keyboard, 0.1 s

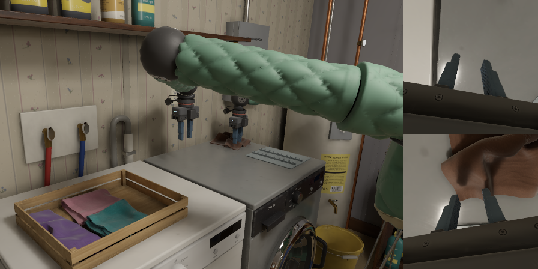R 191 404 1434, 0 100 0, 56 0 83, 38. L -56 324 1182, 0 100 -1, 67 1 74, 36. Base. Camera 449, 1 26 97, 100 -4 0

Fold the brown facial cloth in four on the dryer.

R> f4 w1 L> d3 f1 w9
